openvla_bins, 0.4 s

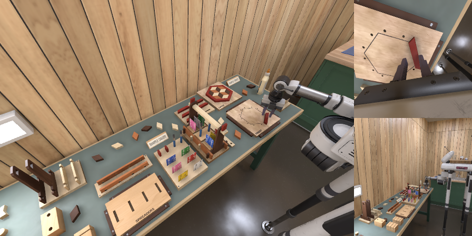R 547 -24 1031, 4 69 72, 90 29 -33, 30. Base. Camera 809, -4 -69 -72

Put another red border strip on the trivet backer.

63 97 127 129 141 143 69 128 128 128
